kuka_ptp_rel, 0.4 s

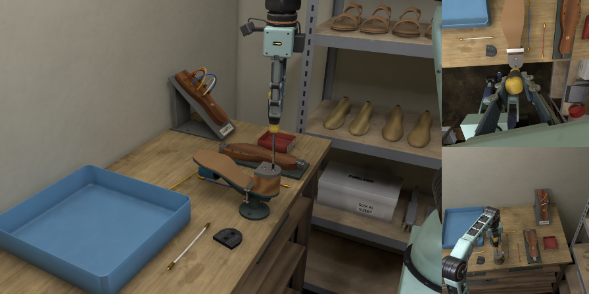R joints -10 11 -38 93 7 79 139, 434 -169 316, -1 0 -100, 21 -98 0, 31. Torso joints 360. Base. Camera 127 677 657, 42 -79 -45, -88 -47 0

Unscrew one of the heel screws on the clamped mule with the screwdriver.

PTP_REL {A1 1.90, A2 -0.10, A3 2.45, A4 0.94, A5 -0.58, A6 -1.18, A7 -18.09}
GRIP(21.3)
